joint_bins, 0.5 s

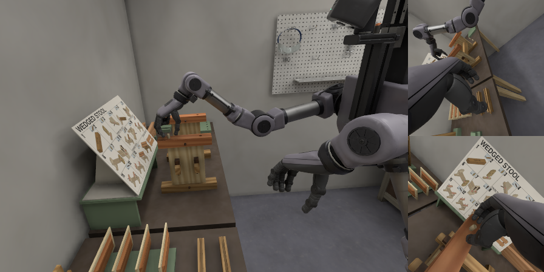R joints 73 -7 57 3 -91 -6, 746 -182 1083, 5 2 -100, 98 22 5, 36, tips 15 18 125, 22 69 125, 5 69 125, -11 40 66, -27 38 59. L joints 40 42 140 92 -108 -13, 410 234 1074, 25 3 -97, -24 97 -3, 57, tips 15 -11 124, 24 -82 126, 5 -82 126, -14 -83 121, -36 -83 109. Torso joints 506. Base. Camera 625 626 1416, -2 -91 -40, -100 5 -5

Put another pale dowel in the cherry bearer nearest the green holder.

145 129 120 130 120 130 81 128 134 127 128 128 128 128 128 128 128 128 128 128 128 128 128 128 128 128 128 128 151 128 128 128 128 128 128 128 128 128 128 128 128 128 128 128 128 128 128 128
